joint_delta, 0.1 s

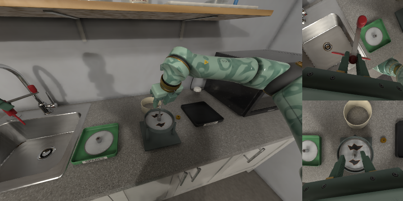R joints 111 43 -89 116 -128 101 31, 490 -152 208, 38 8 -92, 20 -98 0, 42. L joints 117 64 -87 89 -113 114 -52, 515 368 282, 24 -23 -94, -68 -74 1, 19. Torso joints 339. Base. Head -15 35. Camera 150 -22 482, 79 -21 -58, -25 -97 0

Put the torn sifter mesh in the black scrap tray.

R459507486517466469528500 L500500500501500500500481 B500500500
